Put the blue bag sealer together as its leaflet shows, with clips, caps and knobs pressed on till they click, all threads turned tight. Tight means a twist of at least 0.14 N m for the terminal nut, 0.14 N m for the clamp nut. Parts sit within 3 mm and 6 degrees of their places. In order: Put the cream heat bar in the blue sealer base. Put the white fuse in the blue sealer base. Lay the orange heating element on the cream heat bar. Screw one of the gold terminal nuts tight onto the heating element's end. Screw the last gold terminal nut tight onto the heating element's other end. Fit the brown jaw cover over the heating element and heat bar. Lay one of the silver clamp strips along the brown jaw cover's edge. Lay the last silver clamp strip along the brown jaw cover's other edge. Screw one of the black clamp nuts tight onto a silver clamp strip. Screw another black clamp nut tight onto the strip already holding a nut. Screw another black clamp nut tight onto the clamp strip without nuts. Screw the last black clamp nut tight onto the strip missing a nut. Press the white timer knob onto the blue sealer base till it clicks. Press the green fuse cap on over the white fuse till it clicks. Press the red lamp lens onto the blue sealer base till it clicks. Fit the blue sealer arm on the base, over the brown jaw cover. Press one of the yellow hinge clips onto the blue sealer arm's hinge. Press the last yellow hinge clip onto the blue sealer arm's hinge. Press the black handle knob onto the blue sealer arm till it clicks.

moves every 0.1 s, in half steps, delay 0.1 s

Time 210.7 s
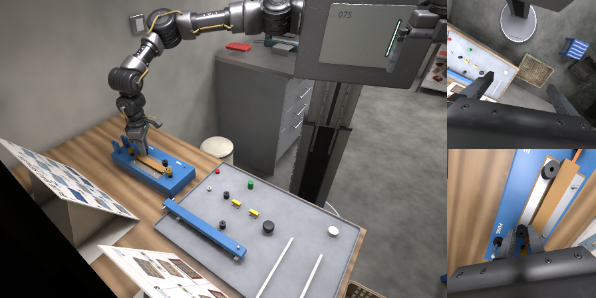C540 R418660438500600500499500400026e447558481 L613565393500600500596500471110e671481369

R500500500500452500500
R503500501500408500500
R502500499500380500500
R500498500500370500500
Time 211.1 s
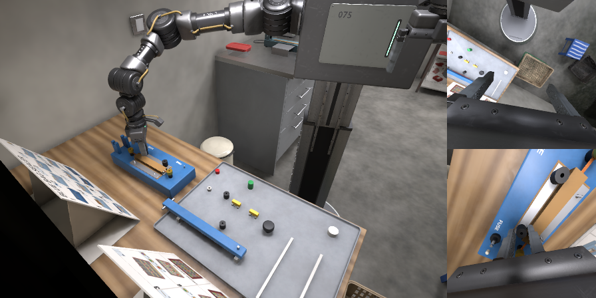C540 R418660438500600500525500403027e447558481 L613565393500600500596500471110e671481369

R500498500500368500500e498490496
R501500502500368500500
R500500500500368500500
R501500502500370500500
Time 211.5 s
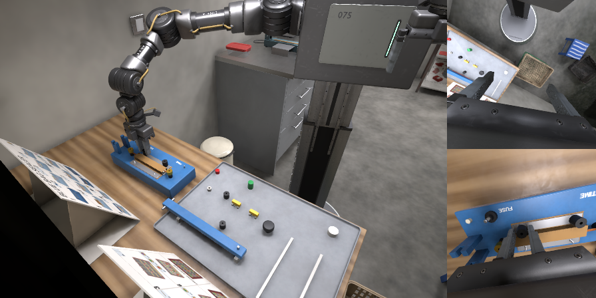C540 R418660438500600500589500454027e446557481 L613565393500600500596500471110e671481369

R500498500500370500500
R500500500500368500500
R500500500500370500500
R501500502498370501500
